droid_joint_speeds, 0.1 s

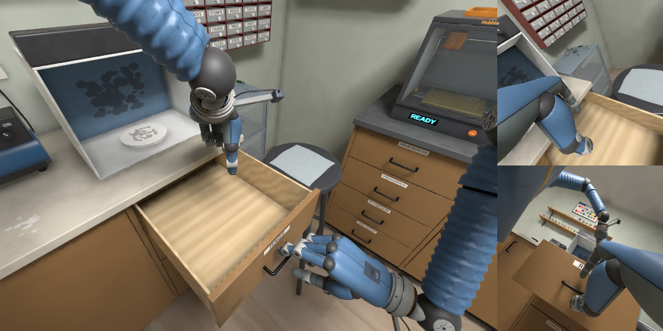R joints 95 27 -3 127 -90 96 -33, 383 -131 743, 43 72 -54, 28 47 84, 37, tips 27 33 198, 26 121 199, 11 70 112, -19 66 100. L joints 146 3 37 116 89 41 -65, 625 46 933, 1 -3 -100, -97 -23 0, 53, tips 27 -17 198, 27 -121 200, 11 -70 120, -18 -65 107. Torso joints 150. Camera 104 -5 1323, 77 -2 -64, -2 -100 0

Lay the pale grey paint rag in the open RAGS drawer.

[0.74, -0.02, -0.43, 0.42, 0.02, -0.15, 0.24, 0.77, 0.000, 0.000, 0.000, 0.000, 0.000, 0.000, 0.000, -0.003, 0.013, 0.000, 0.000, 0.000, -0.15, -0.26, 0.12, -0.35, 0.30, 0.22, 0.11, 0.72, 0.000, -0.028, 0.000, 0.001, 0.038, 0.000, 0.000, 0.000, 0.000, 0.000, 0.000, 0.000, 0.001]
